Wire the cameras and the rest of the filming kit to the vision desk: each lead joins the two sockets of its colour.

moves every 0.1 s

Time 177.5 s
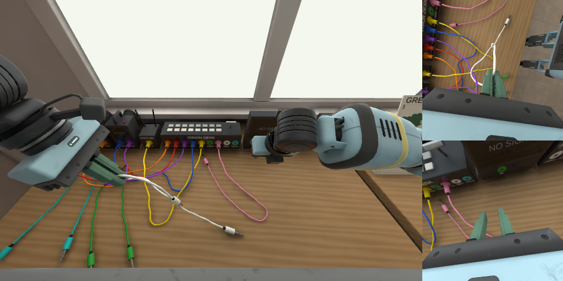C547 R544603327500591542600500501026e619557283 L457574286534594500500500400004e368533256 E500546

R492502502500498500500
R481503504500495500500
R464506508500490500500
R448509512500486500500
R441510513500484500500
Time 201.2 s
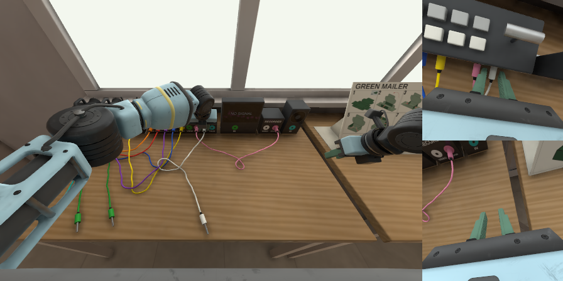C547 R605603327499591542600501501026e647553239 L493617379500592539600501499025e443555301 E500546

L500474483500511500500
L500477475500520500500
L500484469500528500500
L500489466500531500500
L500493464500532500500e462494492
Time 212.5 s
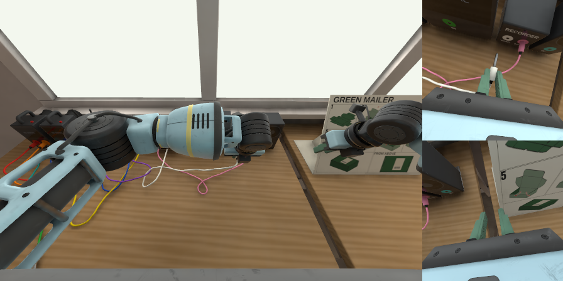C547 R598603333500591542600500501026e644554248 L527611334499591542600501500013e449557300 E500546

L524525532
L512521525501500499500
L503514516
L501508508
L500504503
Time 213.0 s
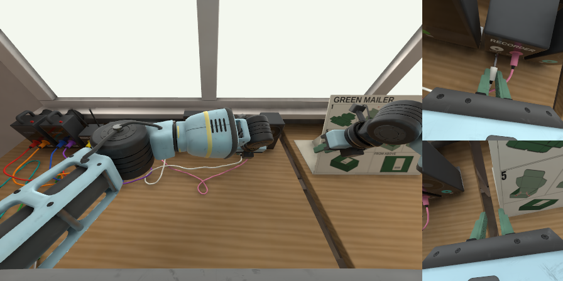C547 R598603333500591542600500501026e644554248 L532619343499590543600500500013e459561298 E500546

hold
hold
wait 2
L499500503499500500500
L497500506498500500500
L498500508
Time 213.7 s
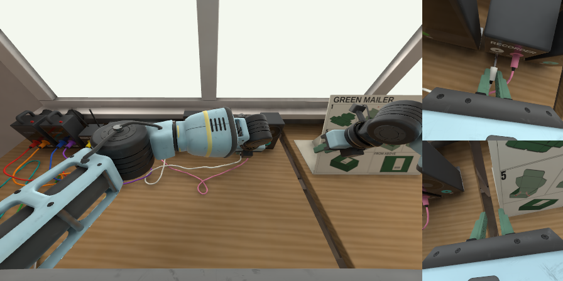C547 R598603333500591542600500501026e644554248 L532620345500591542600500500013e459562298 E500546

L499500510
L501500513
L500500516
L500500517
L500500519
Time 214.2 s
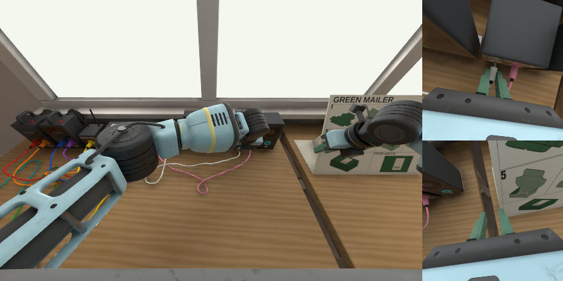C547 R598603333500591542600500501026e644554248 L532620351499592540600501500013e462562298 E500546

L500500519
L499500521
L499500519
hold
L499499508
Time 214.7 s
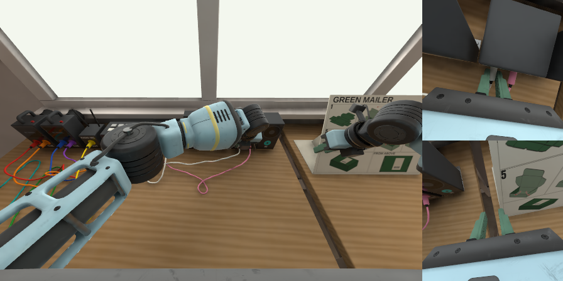C547 R598602333500591542600500501026e645554248 L532620354499592539600501500013e464562297 E500546

L499499504
hold
hold
L500499504
hold
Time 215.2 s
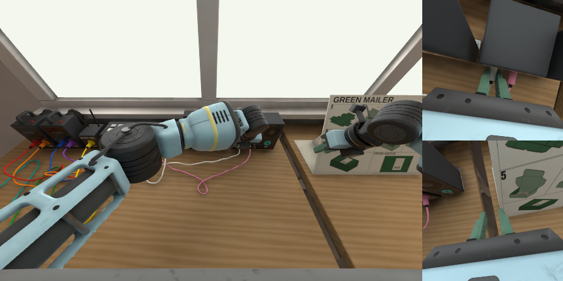C547 R598603333500591542600500501026e644554248 L531620354499592540600501500013e463562297 E500546

hold
L500499502
L500499500502500500513
Le498496501
hold
hold
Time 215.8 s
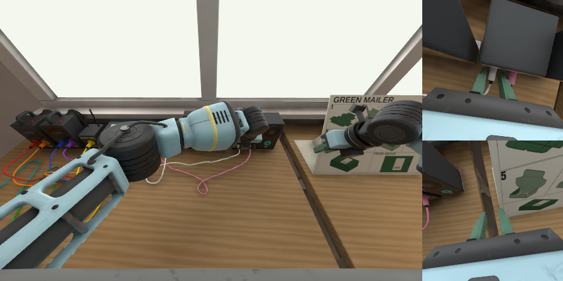C547 R598603333500591542600500501026e644554248 L531620354499591542600501500026e463561297 E500546

R499500500500499500500 L500499499
R496499497500495500500 L499494498499500500500
R492499494500489500500 L498486494498501500500
R485497488500479500500 L492476486499505500500
R479496482500471500500 L485471478500511500500
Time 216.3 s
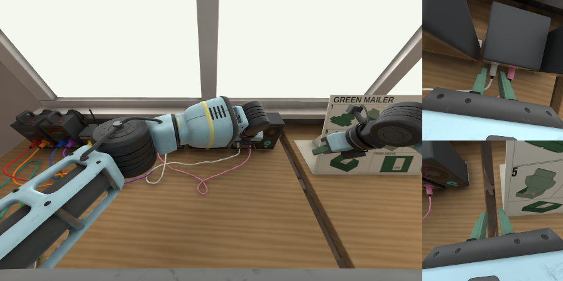C547 R594602330492591541598500519026e645554246 L530614350501592540600501497026e458559298 E500546

R476495480500467500500 L475475473500521500500e447486509
R474495480500466500500 L467483468500529500500e437490506
R474496480500466500500 L463489467500533500500e434494501
R475496480500467500500 L463493466500534501500
R475496480500467500500 L463494466500534501500
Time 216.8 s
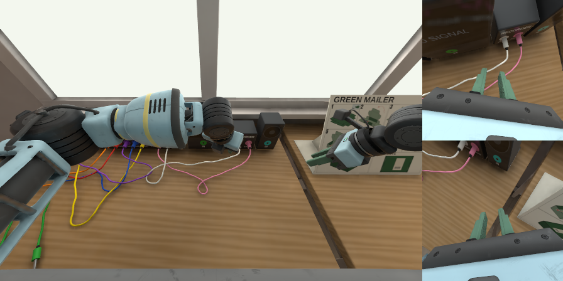C547 R582600320472591531573500568026e646553242 L516605336518591537589501454026e427554300 E500546

R475497479500467500500 L463494466500533500500
R475499479500466500500 L463495467499533500500
R476499480500466500500 L463496467499534500500e449497479
R476500480499467500500 L463497466499534500500
R476500480499467500500 L462498466500534500500
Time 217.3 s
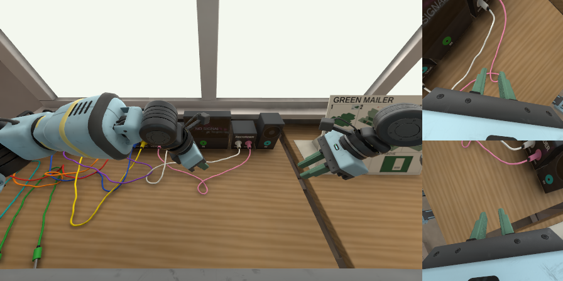C547 R568599308459591506514500599026e644555249 L494602316537591517541501409026e398554290 E500546

R475501480500467500500e491502522 L462500466500534500500
R475501480500467500500 L462501466499534500500
R476502479500467500500 L462502466499534500500
R476503479500466500500 L463503467499533500500
R476502480500467500500 L463505467499533500500
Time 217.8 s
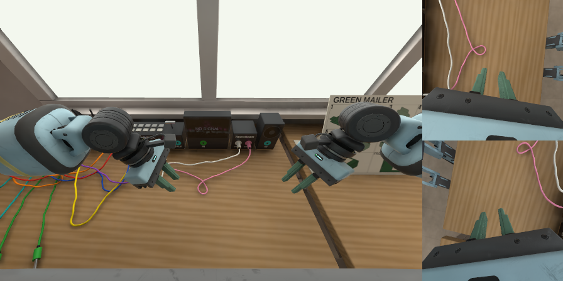C547 R555600296463591480453500588026e637558262 L474603298540591492480501402026e380555275 E500546

R476503480500467500500e479504531 L462505468499534500500e479500476
R476503480500468500500 L462505469500534500500e481498477
R477503481500471500500 L463505469500533500500e484499478
R481502484500480500500 L463505469499532500500
R486502488500490499500 L464505470499529501500
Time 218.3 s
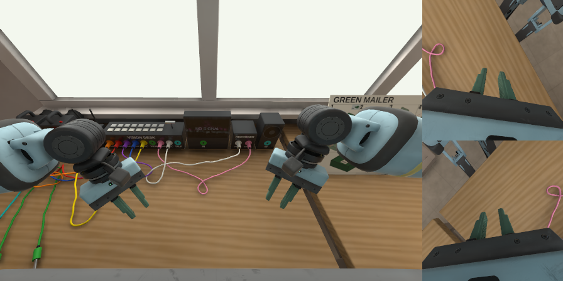C547 R544601287477591465416500554026e626560276 L456605282530591472431500427026e369555262 E500546

R491502493500496500500 L471504476500520501500
R496501497 L478503483500511500500
R499500499 L487502487499505500500
L494501489
L498500493
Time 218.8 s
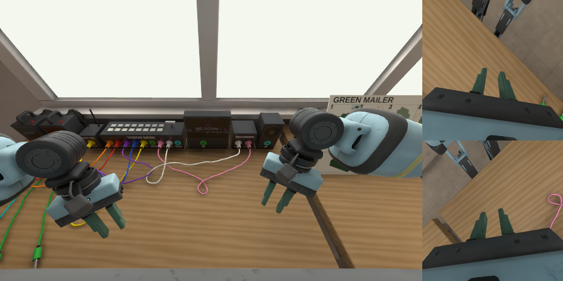C547 R540601284480591463413500549026e624560278 L444606270522591464414500448026e365555253 E500546

R500500500 L499500498
hold
hold
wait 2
B500502500
B499505500
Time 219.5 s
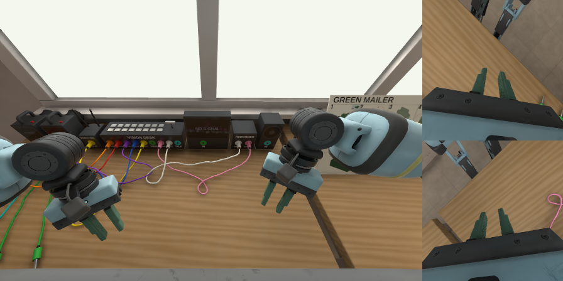C547 R540602284479591463413500549026e624560278 L443606270522591464415499448026e364555252 E500546

B499509500
B499513500
B498517500
B498520500
B498523500
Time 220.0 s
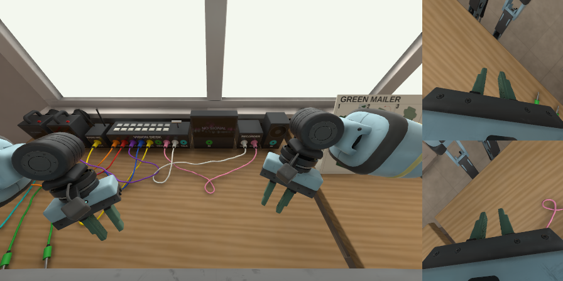C547 R540602284479591463413500549026e623560278 L443606270522591464415499448026e363555252 E500546

B497525500
B497528500
B497531500
B496533500
B496535500
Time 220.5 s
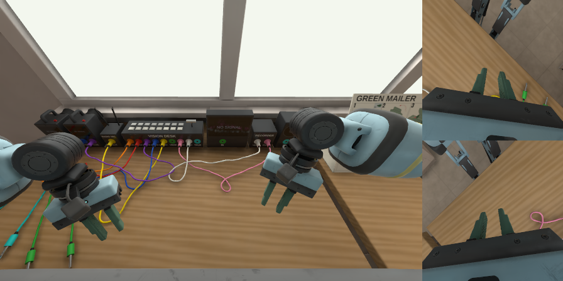C547 R540602284479591463413500549026e624560278 L444606270522591464415499448026e364555252 E500546

B496536500
B496537500
B496538500
B496539500
B496539500
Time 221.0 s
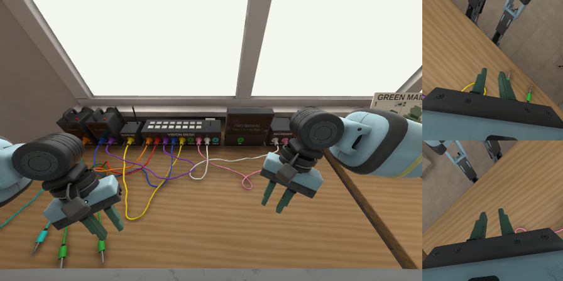C547 R540602284479591463413500549026e624560278 L444606270522591464415499448026e364555252 E500546

B496539500
B496539500
B496538500
B496536500
B496534500
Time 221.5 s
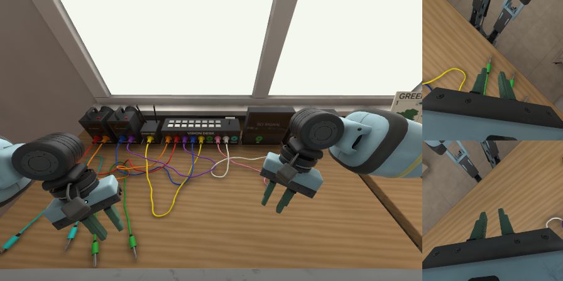C547 R540601284480591463413500549026e624560278 L444607270522591464415500448026e365555252 E500546

B497532499
B497530499
B497527500
B497524501
B498522500
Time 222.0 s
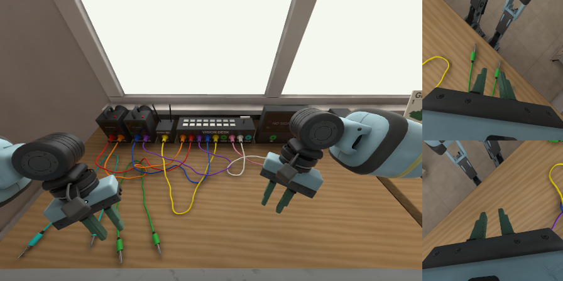C547 R540601284480591463413500549026e624560278 L444607270522591464415500448026e364555252 E500546

B498519500
B498515500
B499511500
B499508500
hold
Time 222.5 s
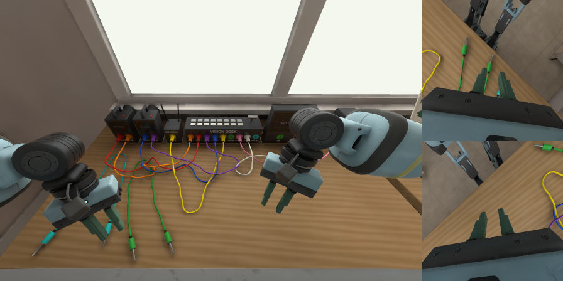C547 R540601284479591463413500549026e624560278 L444606270522591464415500448026e364555252 E500546

hold
hold
hold
hold
hold
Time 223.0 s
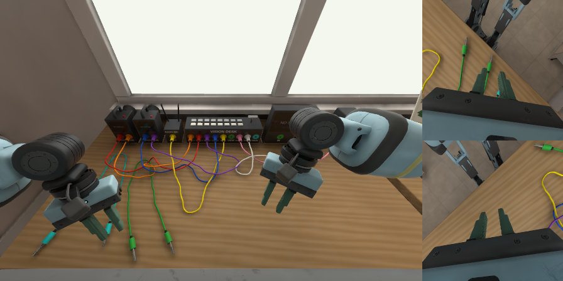C547 R540601284479591463413500549026e624560278 L444606270522591464415499448026e364555252 E500546

L501504504500500500497
L502509508
L503517505
L505524499
L505528495
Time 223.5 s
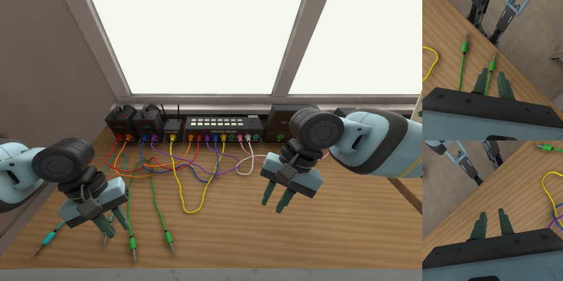C547 R540601284479591463413500549026e624560278 L445613271522590463415499448023e366558254 E500546

L505528494
L504528494
L503527495501501500500
L502522496
L501516497
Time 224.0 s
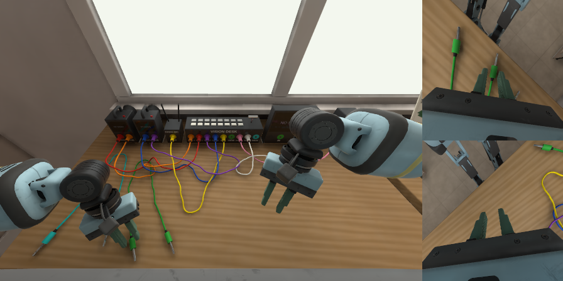C547 R540601284479591463413500549026e624560278 L447628269521591464414500449023e367564255 E500546

L501510498
L500505498
L500502498
L500502498
hold
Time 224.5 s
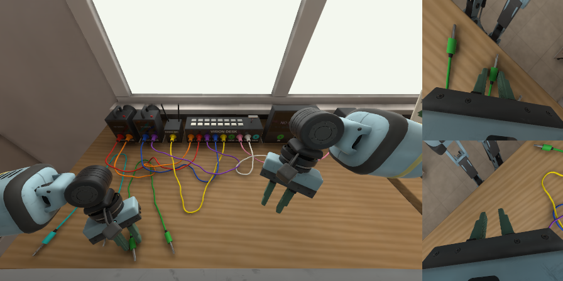C547 R540601284479591463413500549026e624560278 L447631267521591464414500449023e367566255 E500546

hold
L500501500499500500477
hold
hold
hold
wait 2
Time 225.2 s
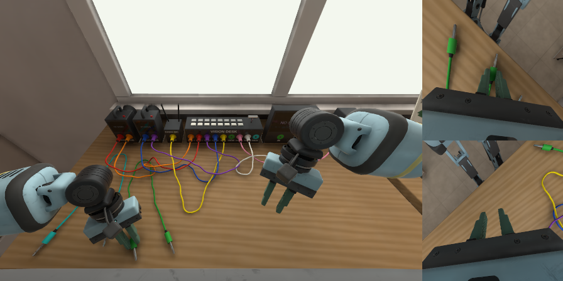C547 R540602284479591463413500549026e624560278 L447631268521591463414500449013e367566255 E500546

R492501499500497500508 L500492501
R481502498500494500500 L498481504500499500500e498489500
R464504496500490500500 L489467509500496500500e491479491
R451506494500486500500 L477459512500493500500
R444507493500484500500 L462465516500487500500
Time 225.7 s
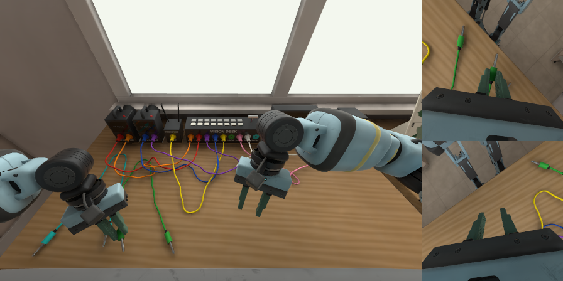C547 R523603281486591460406500533034e610563289 L440616272524591466418500442013e364559250 E500546

R442507492500483500500e434504532 L452478518500483500500
R443508492500483500500 L457489515500487500500
R443508493501484500500 L467495511500493500500
R444508493500484500500 L480498507500497500500
R444508493500484500500e432500506 L490499502
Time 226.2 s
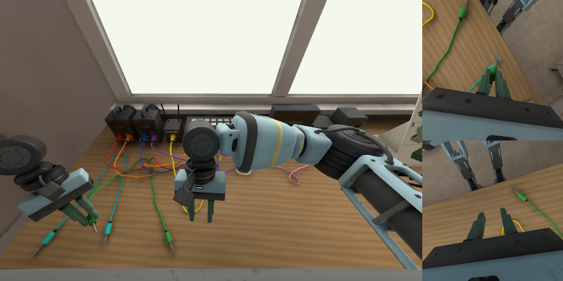C547 R493607277500590457400501502034e574565300 L423611278530591470430500429013e358553234 E500546

R443510493500485500500e432499500 L496500500
R446512494501486501500e437501494
R460517495500490501500e453505492
R476519497500495501500
R490515499
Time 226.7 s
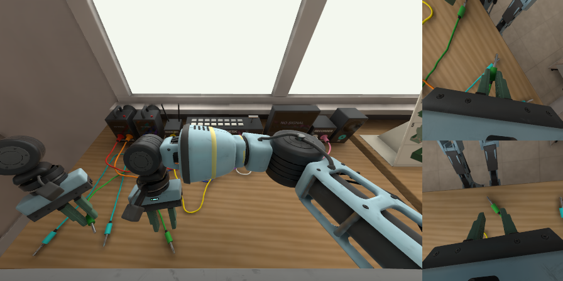C547 R471616274507590458401500483034e546567298 L422612278530591470429500429013e358553234 E500546

R497508500
R500504501
hold
hold
R500500500
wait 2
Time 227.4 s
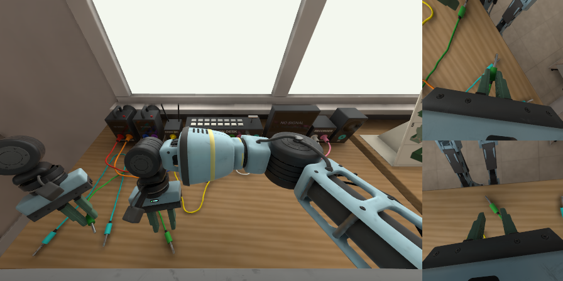C547 R471617274507591458401500484034e545568298 L422612278530591470429500429013e358553234 E500546

R499509496500499500500
R498518493
R498526492
R499529495
R500523497
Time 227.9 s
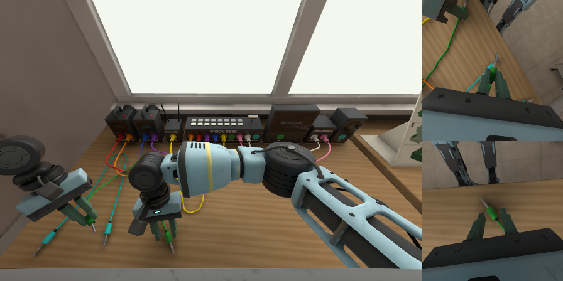C547 R470628271507590458401500483034e544574296 L422612278530591470429500429013e358553234 E500546

R500513499
R500505500
R500502500
hold
R500501500500500500466
hold
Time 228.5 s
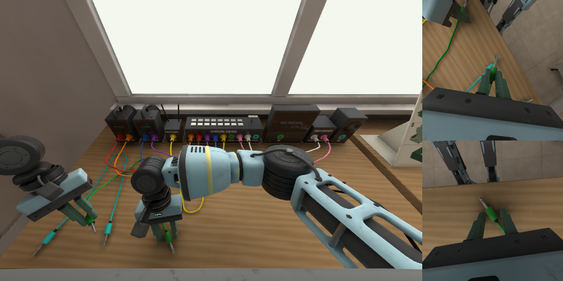C547 R470630271507591458401500483032e544576295 L422612278530591470429500429013e358553234 E500546

hold
hold
hold
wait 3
R500495500 L505498503500497500500
R502487500500501500500 L511496505500492500500
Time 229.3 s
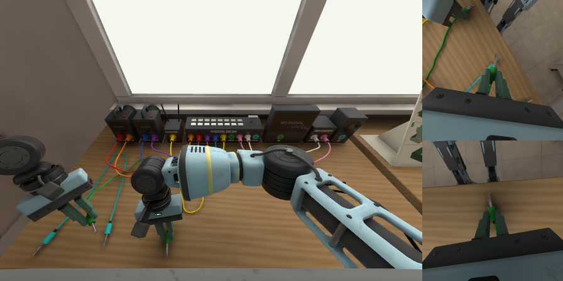C547 R470630271507591458401500483013e544575295 L423611278530591471431500428013e358553234 E500546

R510477501500505500500e514487508 L522493506500486500500
R521471501500511499500 L531490507499481499500
R531471501499520500500 L536488508499479499500
R537476501499528500500 L536488509500478499500
R540480503498532500500 L536488511500478499500
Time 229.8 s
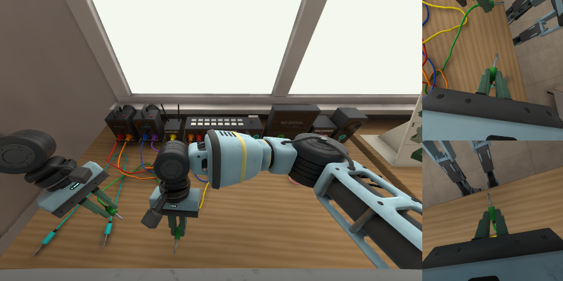C547 R480617272497591458400500505013e563570300 L437607282538590480455499411013e360554240 E500546

R540481504498533500500 L535488513500478498500
R540481507498533500500 L534487518500478498500e509497524
R539481511499532500500 L534486521500478499500
R539481513499532500500e560486483 L534486522500478499500
R539482513499533501500 L534486521500478499500
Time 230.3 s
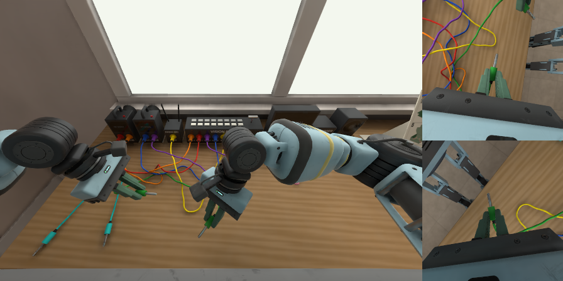C547 R502607276473590465421500562013e597567295 L455600291544590497494500400013e365553255 E500546

R538481515499533501500 L533485519500478499500
R538481517499532501500 L532485518500478498500
R538481520499532500500 L532485515500478498500
R538481523500532500500 L532484513500478499500
R538481528500533501500 L532484510501478499500e529487532
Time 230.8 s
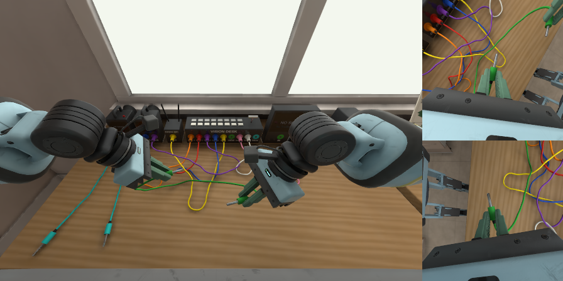C547 R525596287455589489477500597013e624560278 L475591301543589517538500407013e377551272 E500546

R538481530500533501500 L532484507501478499500e531485531
R538480530500532501500 L531484503501478499500e535484530
R537480528500532501500 L530484500500478499500
R536480526501533501500 L529484497500478499500
R535480523501533501500 L529483497501478499500
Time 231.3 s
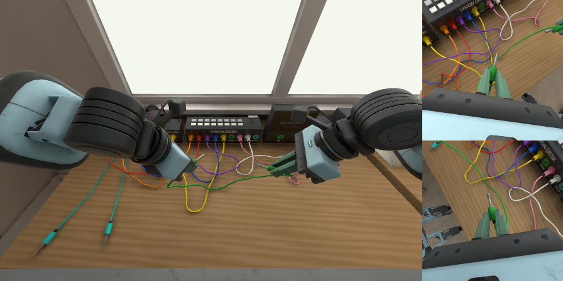C547 R544586303456588518538500593013e638553262 L491583303533588535571501430013e396542288 E500546

R534479520501532501500 L529483501501478499500
R533479518500532500500 L528483505501478499500
R531479516501533500500 L527482508501478499500
R530480513501533500500e504488492 L526482511501479499500e545477508
R530479510501533501500 L526482513501479499500
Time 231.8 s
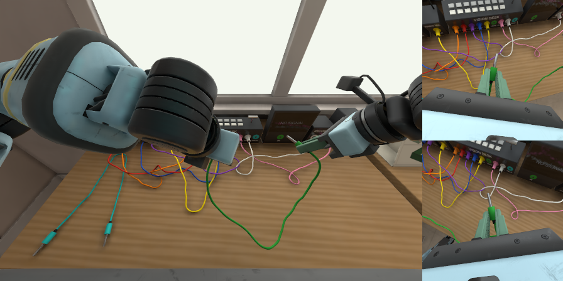C547 R560576312471587540581500559013e642548254 L505574306519586546592501460013e421531297 E500546

R529479508501532501500 L525481513501478499500
R529479509501531500500 L525481514501479500500
R528480511501529500500 L524482515501481500500
R523484510501521500500 L520486514501487500500
R517488506500511500500 L514489511500493499500
